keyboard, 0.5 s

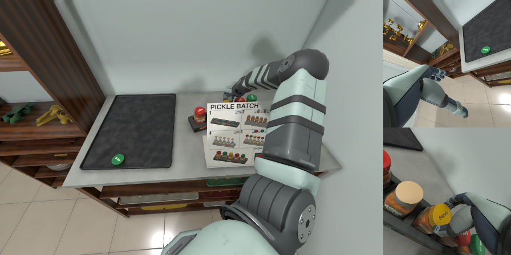R 199 525 641, 0 100 -1, -19 1 98, 49, tips 12 9 105, 20 70 105, 5 70 105, -8 34 50. L -383 320 33, 0 100 0, 62 0 -78, 81, tips 13 10 103, 18 -89 104, 3 -89 105, -11 -90 102. Base. Head -39 49. Camera 641, 0 75 66, 100 0 0

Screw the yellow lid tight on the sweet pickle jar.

R> e53 x15 ring 0 1 -2
